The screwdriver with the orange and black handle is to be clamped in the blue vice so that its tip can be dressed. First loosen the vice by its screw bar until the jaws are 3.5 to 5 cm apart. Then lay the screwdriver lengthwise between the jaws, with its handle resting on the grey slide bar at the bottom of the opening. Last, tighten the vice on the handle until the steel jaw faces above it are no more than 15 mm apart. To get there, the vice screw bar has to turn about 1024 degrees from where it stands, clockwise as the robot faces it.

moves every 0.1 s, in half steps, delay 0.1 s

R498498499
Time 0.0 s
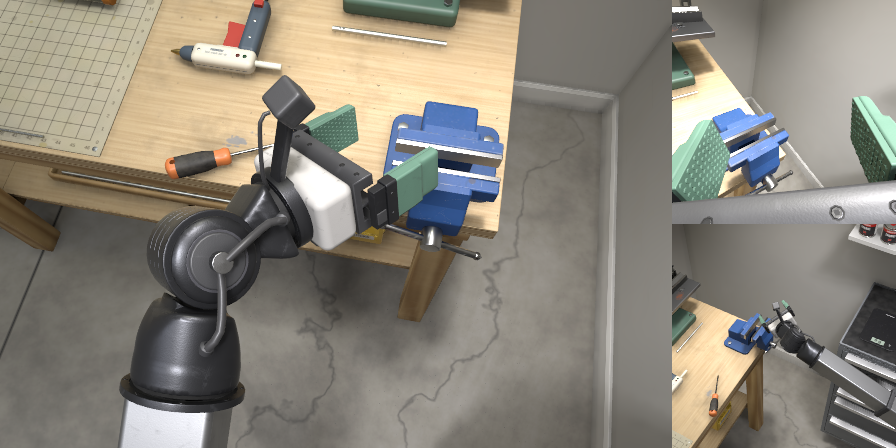C568 R508609313577521560563461433094e465608261

R501504498505500504500
R506516496510500513500
R512528492515502522500
R517538492519502528460
R517542490521502531460
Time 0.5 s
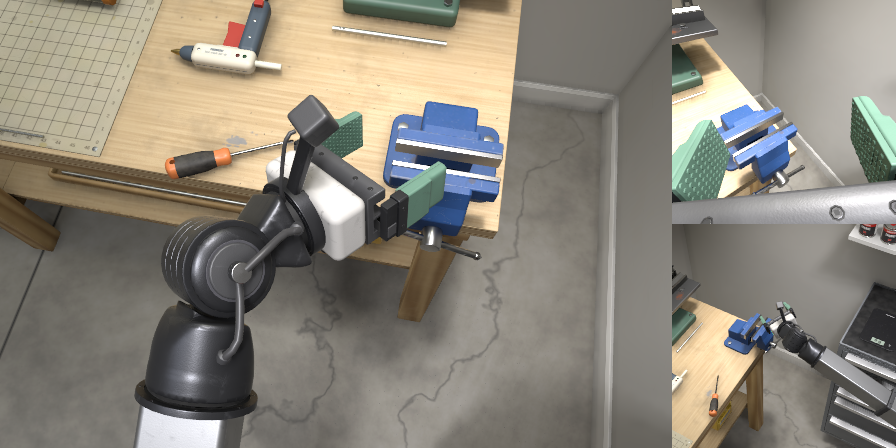C568 R511615312575526561566476429094e469611259

R517542490523502532460
R517540490523502532460
R517542492522502534460
R516540494522502534470
R516538494523502532500
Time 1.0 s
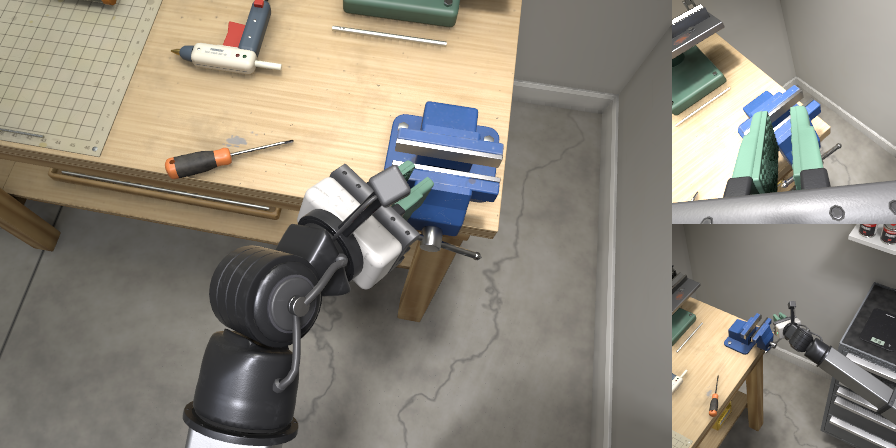C568 R516627310566534567567514427000e477618255

R517536492523502532500
R515536491523500532500
R515536491522500534500
R514538493522502534500
R515536491522502534500
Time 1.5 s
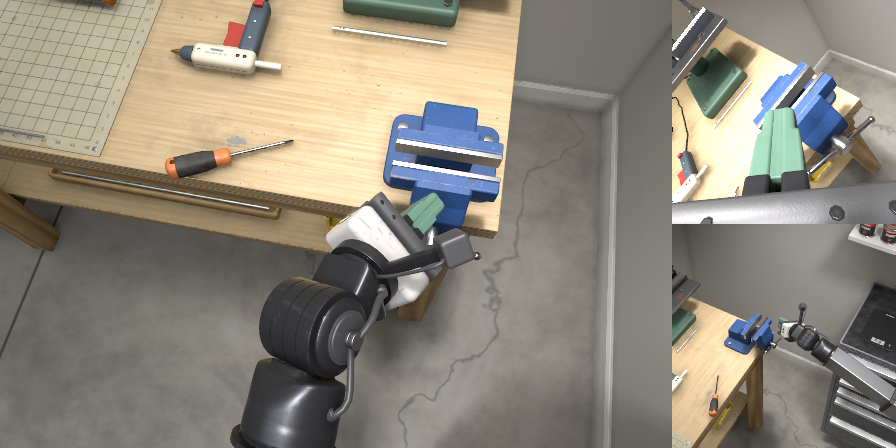C568 R520636308558538573558544431000e485625250

R514536493523502532500
R515534491523502532500
R514536493521502531500
R517536492521502531500
R514536493523502532500
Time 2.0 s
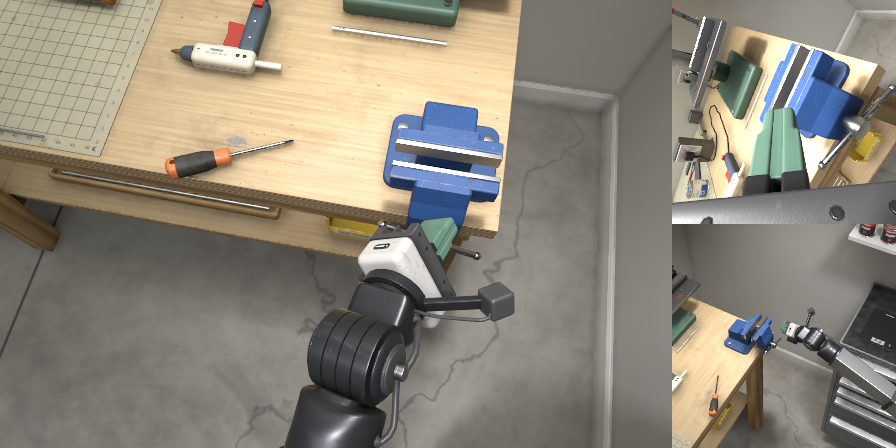C568 R525647306548537579540571442000e493635245

R514536493522502534500
R517536492522502534500
R518538493523502532500
R517538492523500532500
R517538490523500532500
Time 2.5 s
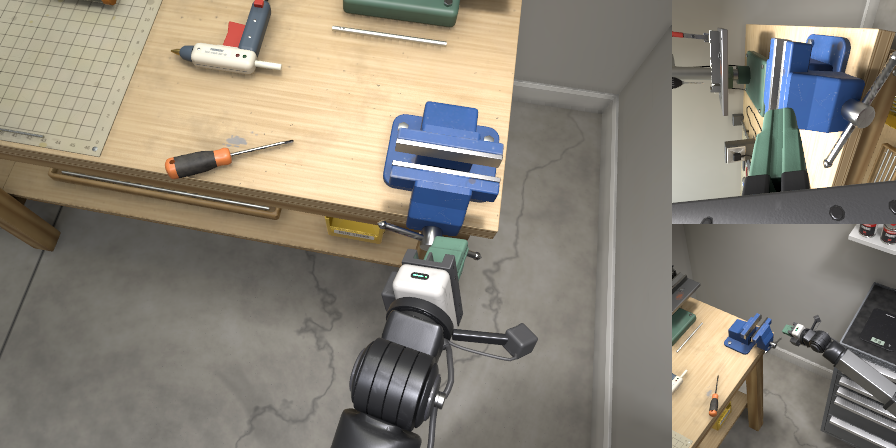C568 R530658304538533587513591460000e501646240

R517538490521502531500
R515532491519502528500
R511526494515502522500
R509516495510500513500
hold
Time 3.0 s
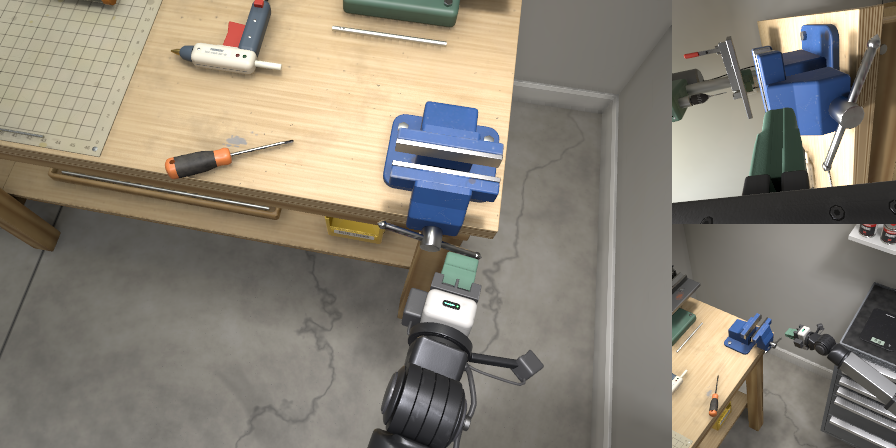C568 R533665303533528590495596472000e507656236

hold
R496496500
hold
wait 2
R496494500
hold
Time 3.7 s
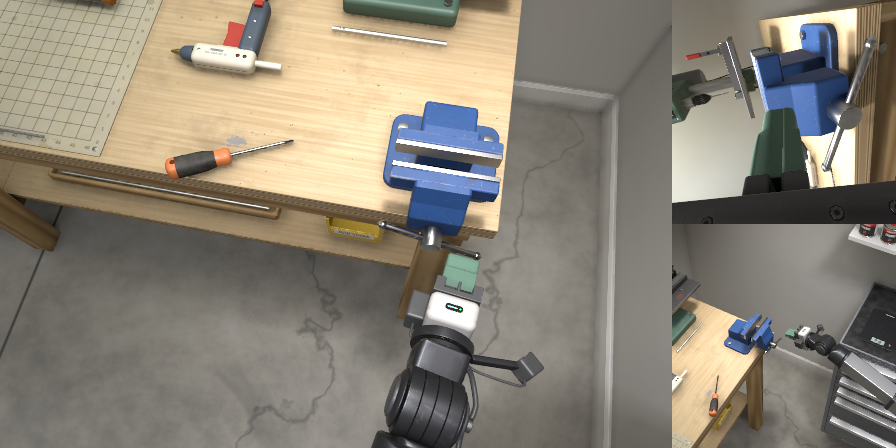C568 R533665303533528590495596473000e507656236

hold
R496496498
hold
R497498503
R499512522
R502528545
R518540558500502500500
